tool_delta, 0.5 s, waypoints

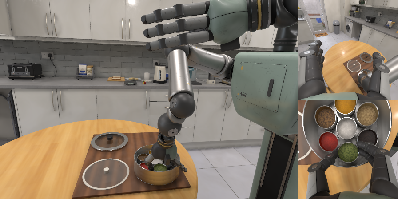R 59 429 571, -6 94 34, 99 0 16, 52, tips 0 -35 145, 23 30 146, 0 34 147, -23 95 135. L 38 -39 376, -87 23 43, 44 0 90, 126, tips 0 76 145, 23 -74 147, 0 -74 147, -23 -74 147. Base. Camera 1249, 1 26 97, 100 -3 0

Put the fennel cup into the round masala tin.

R498500505500500500502t500499500i500501500m500501500r500500500 L500500500500500500500 B500500500
